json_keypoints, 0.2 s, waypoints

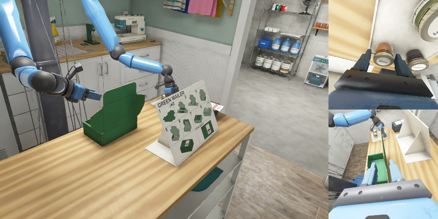R 590 -92 285, -6 87 -49, 100 6 -2, 36. L 577 480 43, 33 10 -94, -27 96 0, 66. Base. Camera 1361 -560 711, -56 67 -48, 74 67 8
{"right": {"points": [596.7, -195.8, 344.0, 561.6, -93.1, 285.5, 617.5, -89.9, 284.4]}, "left": {"points": [537.7, 468.6, 155.9, 565.6, 521.6, 43.4, 588.8, 438.7, 43.1]}, "base": [0.0, 0.0, 0.000]}

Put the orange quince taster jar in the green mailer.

{"right": {"points": [597.4, -196.0, 345.1, 561.9, -93.8, 285.9, 617.8, -90.3, 285.0]}, "left": {"points": [537.7, 469.3, 196.0, 569.7, 508.2, 83.3, 584.7, 452.1, 83.2]}, "base": [-0.1, 0.1, 0.000]}
